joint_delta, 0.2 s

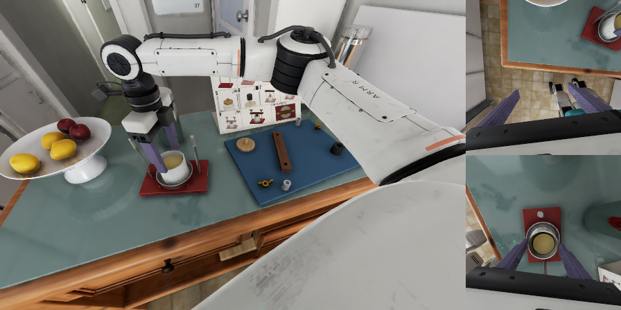R joints 99 15 -94 75 98 -91 10, 519 -53 104, 1 -1 -100, 77 -64 1, 82. L joints -22 125 45 118 -53 89 -132, 347 272 229, 0 0 -100, 0 -100 0, 128. Torso joints 385. Base. Head -31 46. Camera 139 -41 455, 59 -36 -72, -52 -86 0

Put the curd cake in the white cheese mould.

B500500500
